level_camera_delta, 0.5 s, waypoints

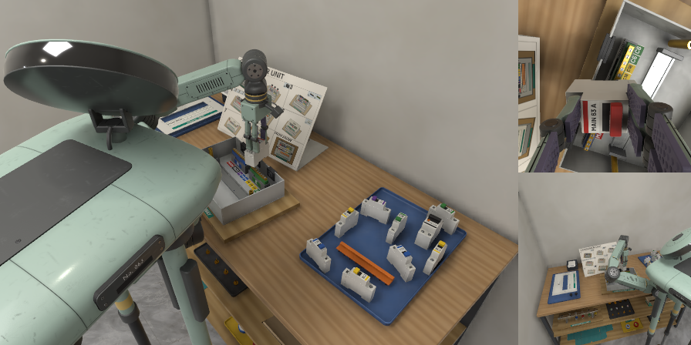R -27 651 958, 0 100 0, -59 0 -81, 44. Base. Camera 829, -2 63 78, 100 4 0

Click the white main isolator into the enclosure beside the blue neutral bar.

R380513542500538500491 B500500500
